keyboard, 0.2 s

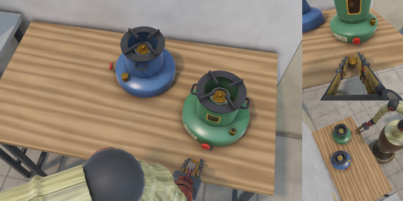R 99 1120 384, 27 69 67, 92 1 -39, 27. Camera 1151, -4 86 50, 100 5 0

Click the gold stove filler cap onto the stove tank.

> d3 r24 w1 q2 x8
